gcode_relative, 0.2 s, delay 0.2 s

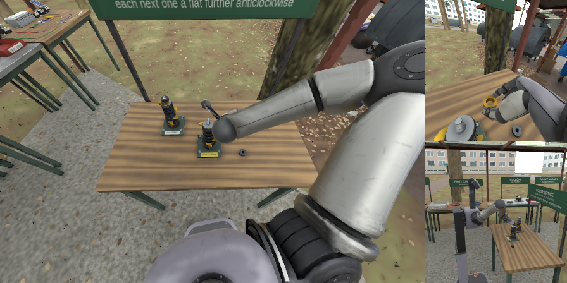R 490 -132 210, 60 25 -76, 39 -92 1, 13, tips 13 21 105, 13 56 105, 5 38 55, -8 35 49. Base. Head -11 57. Camera 120 -15 627, 54 -10 -84, -19 -98 0

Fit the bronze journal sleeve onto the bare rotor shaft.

G91 G1 X2.2 Y10.2 Z-1.7 A0.2 B0.0 C0.5 S0.0
